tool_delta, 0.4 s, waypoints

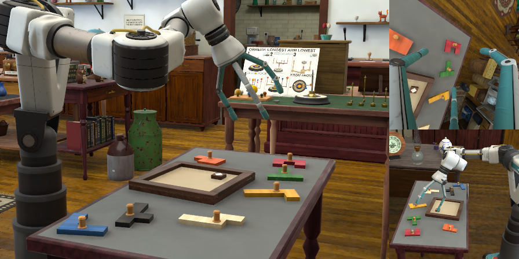R 169 199 1354, 52 85 11, 77 -40 -50, 148, tips 0 -80 200, 70 40 200, -70 40 200. Base. Camera 1166, 0 19 98, 100 0 0

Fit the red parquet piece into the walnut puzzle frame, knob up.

R517503542487509467466t500519500i484491500m516490500 B500500500
